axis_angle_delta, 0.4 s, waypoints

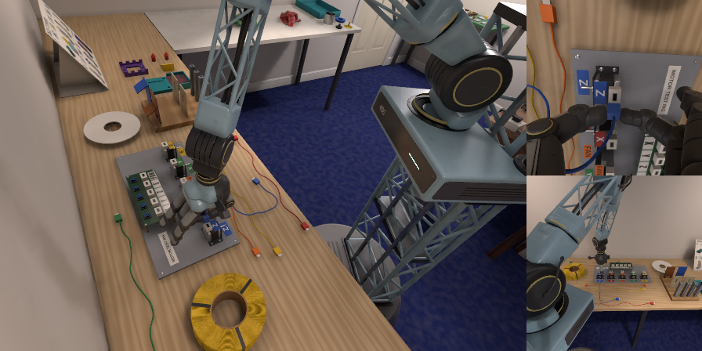R 648 112 75, 6 -2 -100, 89 45 5, 14, tips 0 -21 158, 30 98 175, 0 16 159, -30 110 169. Base. Camera 601 589 762, -14 -68 -72, -99 7 12

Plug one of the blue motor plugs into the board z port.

position: -0.1 0.2 0.0; rotation: 0.89 0.46 -0.01 4.0; gripper: 0.0; thumb: 0.0 0.3 -0.1; index: 0.0 0.0 0.0; middle: 0.0 -0.4 -0.2; ring: 0.0 0.1 0.0
base: 0.0 0.0 0.0
